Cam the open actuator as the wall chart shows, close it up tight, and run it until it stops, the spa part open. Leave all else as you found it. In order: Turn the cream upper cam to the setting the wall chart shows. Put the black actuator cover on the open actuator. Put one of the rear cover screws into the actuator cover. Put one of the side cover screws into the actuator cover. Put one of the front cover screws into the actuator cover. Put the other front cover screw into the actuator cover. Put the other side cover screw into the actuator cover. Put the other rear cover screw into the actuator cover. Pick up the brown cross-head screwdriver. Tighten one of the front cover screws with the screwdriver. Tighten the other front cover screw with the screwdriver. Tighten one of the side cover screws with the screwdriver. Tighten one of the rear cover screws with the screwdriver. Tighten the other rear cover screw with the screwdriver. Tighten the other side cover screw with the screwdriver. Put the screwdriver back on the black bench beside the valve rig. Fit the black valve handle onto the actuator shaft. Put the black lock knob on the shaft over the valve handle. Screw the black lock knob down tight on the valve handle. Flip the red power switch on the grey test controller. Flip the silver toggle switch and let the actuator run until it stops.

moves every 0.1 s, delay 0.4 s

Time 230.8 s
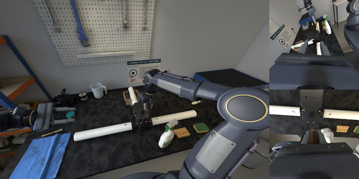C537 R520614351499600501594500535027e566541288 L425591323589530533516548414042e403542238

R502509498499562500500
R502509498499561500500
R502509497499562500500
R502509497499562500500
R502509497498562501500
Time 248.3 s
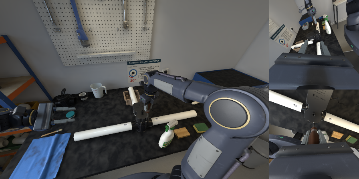C537 R520614351499600501570500572027e552536281 L425591323589530533516548414042e403542238

R501500499500440500500
R501499498500440501500
R501499498500440500500
R501500499500440500500
R501500499500441500500
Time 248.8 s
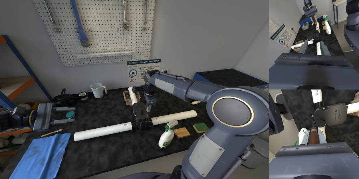C537 R520614350499600500481500598027e554536282 L425591323589530533516548414042e403542238

R501499499500440500500
R501499499500440500500
R501499499500440500500
R501500499500440500500
R501500499500441500500
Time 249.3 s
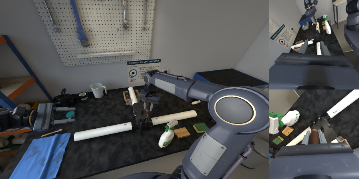C537 R520615350500600499404500529027e557537284 L425591323589530533516548414042e403542238

R501499500500440500500
R501499500500439500500
R501499500500440500500
R501500499500440500500
R501500499501441500500
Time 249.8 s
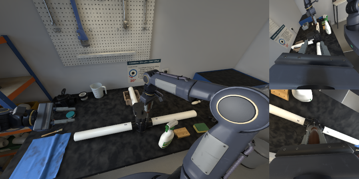C537 R520615350501600499438500422027e559538285 L425591323589530533516548414042e403542238

R500499499501439500500
R500499499500440500500
R500499499500440500500
R500500500500440500500
R500499499500439500500
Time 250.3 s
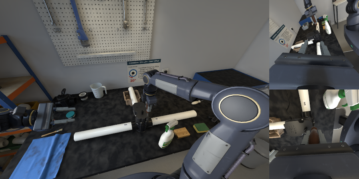C537 R520615350501600501540500409027e561539286 L425591323589530533516548414042e403542238

R500499499500441500500
R501499499500444500500
R501499499500464500500
hold
hold
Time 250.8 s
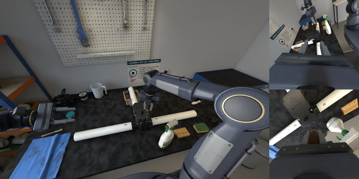C537 R520614351501600501600499493027e563540287 L425591323589530533516548414042e403542238

R500500499500500500500
hold
R501504499499499501500
R501508499499503501500
R501509499499524500500
R501508498500547500500
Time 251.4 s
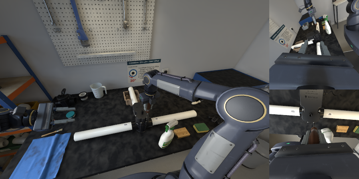C537 R520614351500600501594499535027e564540287 L425591323589530533516548414042e403542238

R501509498499560500500
R502509498499562500500
R502509498499561501500
R502509498499562501500
R501509498499561500500
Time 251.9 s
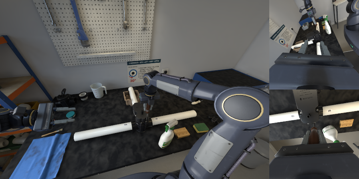C537 R520616351500600501600500505027e563540288 L425591323589530533516548414042e403542238

R501509498499562500500
R501509498499562501500
R502509498499562501500
R502509498499563501500
R501509498499563501500
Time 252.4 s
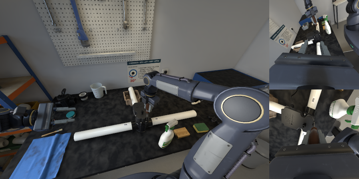C537 R520616351500600502551501414027e562539286 L425591323589530533516548414042e402542238

R501509498499561500500
R501509499499561500500
R502509499499562501500
R502509499499563501500
R502509498499563500500e491498499
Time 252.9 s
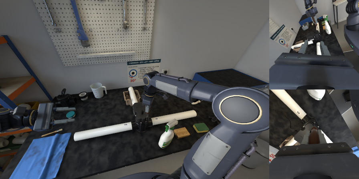C537 R520616351500600501447501415027e560538285 L425591323589530533516548414042e403542238

R501509498499563500500
R501509498499563500500
R502509499499561500500
R502509499499562500500
R502509498499562500500
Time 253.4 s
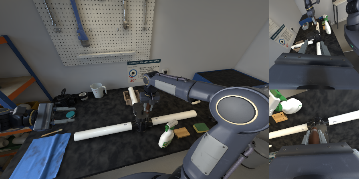C537 R520616350500600500402500519027e556537284 L425591323589530533516548414042e403542238

R502509498499563500500
R502509498499563500500
R502509498498562500500
R502509498498561500500
R502509498498563500500
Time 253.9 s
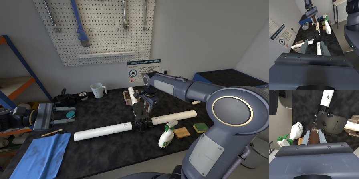C537 R520616351500600501460499592027e554536283 L425591323589530533516548414042e403542238

R502509497498558500500
R502509497499537500500
hold
R502509498498504500500
hold
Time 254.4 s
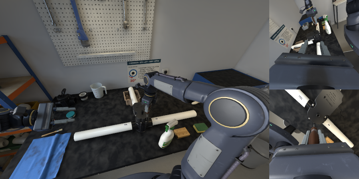C537 R520616351499600501563500577027e552536282 L425591323589530533516548414042e403542238

hold
R501502498499500500500
R501496499499495500500
R501495499499475500500
R501496499500454500500
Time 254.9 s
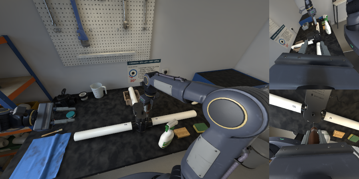C537 R520616351499600501585500553027e551535281 L425591323589530533516548414042e403542238

R501499499500443500500
R501499499500442500500
R500499499500440500500
R501499498500440500500
R501500498500440500500
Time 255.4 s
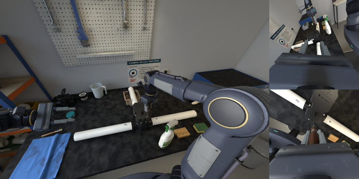C537 R520615350499600500561501579027e552536281 L425591323589530533516548414042e403542238

R501500498500441501500
R501500499500440500500
R501499499500440500500
R501499499500439500500
R501500499500440500500
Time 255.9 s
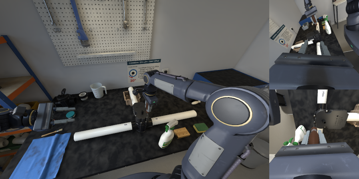C537 R520615350500600499451501587027e555537283 L425591323589530533516548414042e403542238

R501500499500440500500
R501500499500440500500
R501499499500440500500
R501499499500440500500
R501499500500440500500
